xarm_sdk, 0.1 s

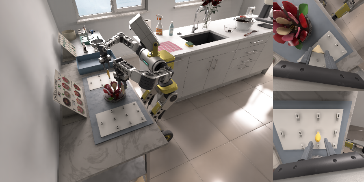R 386 -331 141, -4 0 -100, -98 -20 3, 37. L 358 103 200, -2 2 -100, -52 85 3, 41. Base. Camera 569 965 895, -27 -71 -65, -92 39 -5
right.set_servo_cartesian([385.6, -330.5, 141.5, 178.0, 0.6, -78.2])
right.set_gripper_position(288)
left.set_servo_cartesian([358.0, 102.8, 199.8, 178.5, -0.1, -148.6])
left.set_gripper_position(320)
base.move(0.0, 0.0, 0.0)

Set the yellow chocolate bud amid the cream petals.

right.set_servo_cartesian([385.6, -330.4, 141.2, 178.0, 0.6, -78.3])
left.set_servo_cartesian([366.3, 73.1, 199.8, 178.7, -0.6, -169.6])
left.set_gripper_position(284)
base.move(-0.1, 0.0, 0.0)
